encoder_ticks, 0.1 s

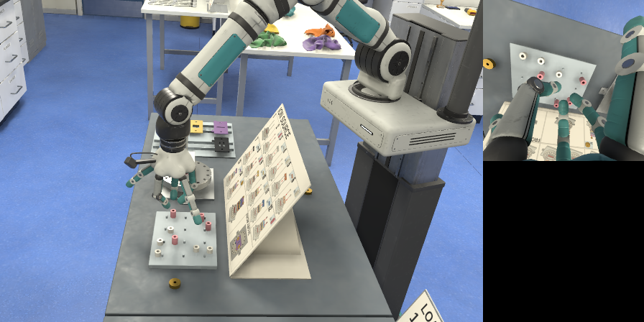R joints -7 49 87 0 44 155, 658 73 104, -1 -1 -100, -84 -54 1, 23, tips 0 -20 146, 112 -36 130, 12 16 147, -11 16 146, -113 -37 129. Torso joints 803. Base. Camera 911 1027 793, -35 -79 -50, -93 37 8
1969,2609,3035,2043,2551,3810,23,0,-20,146,112,-36,130,12,16,147,-11,16,146,-113,-37,129,803,0,0,2048

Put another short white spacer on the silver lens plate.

1957,2655,3002,2049,2536,3851,24,0,-19,147,112,-36,129,12,15,147,-12,16,147,-113,-36,129,803,0,0,2048
